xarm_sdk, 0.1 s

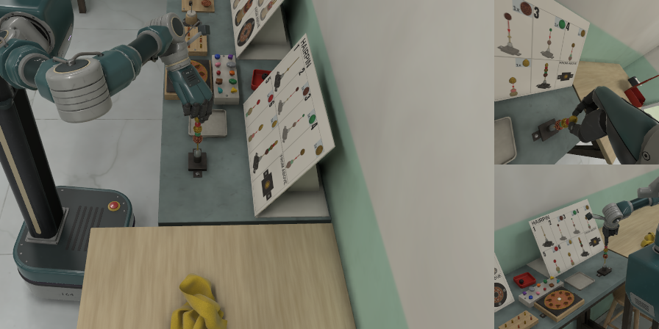R 476 -162 177, 0 0 -100, 71 -71 0, 4, tips 15 33 124, 16 59 125, 7 45 63, -10 43 56, -22 42 51. Base. Camera 560 -1099 1069, 4 66 -75, 100 4 8
arm.set_servo_cartesian([475.6, -162.2, 176.9, 180.0, -0.2, 44.9])
arm.set_gripper_position(39)
arm.move_thumb(14.7, 32.7, 123.9)
arm.move_index(16.0, 59.2, 125.0)
arm.move_middle(6.9, 44.9, 62.9)
arm.move_ring(-10.2, 42.6, 56.0)
arm.move_little(-21.9, 41.6, 50.7)
base.move(0.0, 0.0, 0.0)

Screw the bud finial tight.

arm.set_servo_cartesian([475.9, -162.6, 175.3, 179.9, 0.2, 14.8])
arm.set_gripper_position(0)
arm.move_thumb(17.7, 49.9, 117.9)
arm.move_index(18.9, 41.5, 118.0)
arm.move_middle(6.9, 44.9, 62.4)
arm.move_ring(-10.2, 43.5, 55.6)
arm.move_little(-21.6, 41.9, 50.3)
base.move(-0.1, 0.0, 0.0)
